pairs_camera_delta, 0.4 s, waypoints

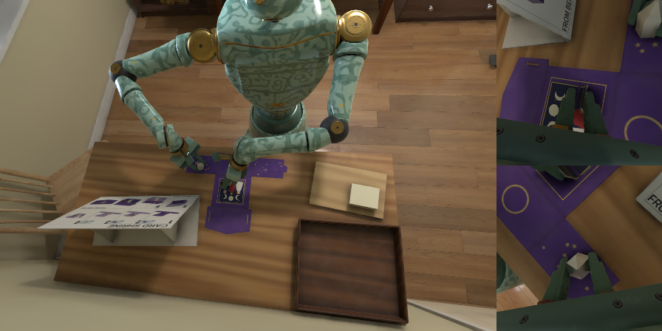R -199 -1 1058, 39 47 79, -57 80 -20, 27. L -91 71 1018, -43 61 67, 14 -68 72, 13. Base. Camera 996, -12 -32 -94

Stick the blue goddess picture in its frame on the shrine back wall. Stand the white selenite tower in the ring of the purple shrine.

R: position x=+0 y=+0 z=+0 rotation rx=+0.0 ry=+0.1 rz=+0.0 grip=-3 | L: position x=-4 y=-16 z=-1 rotation rx=+0.0 ry=+0.0 rz=-0.1 | base forward=+0 left=+0 turn_left=+0.0
